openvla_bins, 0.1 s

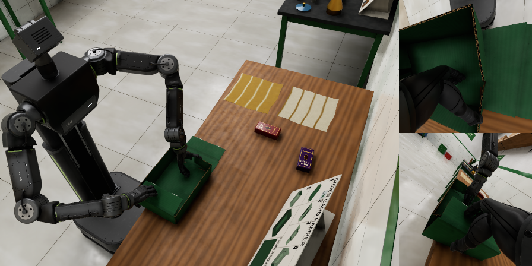R -228 272 1366, 23 49 84, 62 -74 26, 66, tips 13 0 105, 18 78 105, 4 80 105, -10 79 102, -24 80 90. L -26 148 1506, 79 45 42, 59 -73 -34, 81, tips 13 8 103, 17 -87 105, 3 -90 106, -10 -90 102, -23 -87 86. Base. Camera 2075, -7 -66 -75

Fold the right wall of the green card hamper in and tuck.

130 127 130 125 126 130 187 128 124 128 128 133 128 128 134 128 128 127 128 129 129 128 128 128 128 128 128 128 255 128 128 128 128 128 128 128 128 128 128 128 128 128 128 128 128 128 128
